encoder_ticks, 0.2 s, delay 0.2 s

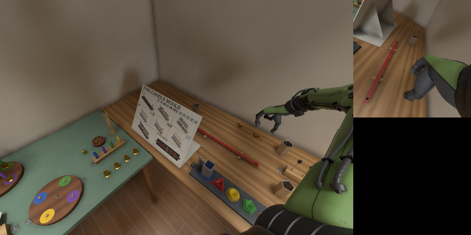R joints -57 109 53 48 100, 417 -624 959, -13 6 -99, 97 23 -12, 57, tips 15 11 125, 24 83 125, 6 83 126, -10 40 66. Torso joints 727. Base. Camera 127 -31 1487, 67 -27 -69, -37 -93 0
1396,3288,2654,2595,3191,57,15,11,125,24,83,125,6,83,126,-10,40,66,727,0,0,2048

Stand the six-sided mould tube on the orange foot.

1386,3230,2611,2515,3296,58,15,10,125,24,83,125,6,83,126,-10,40,66,727,0,0,2048
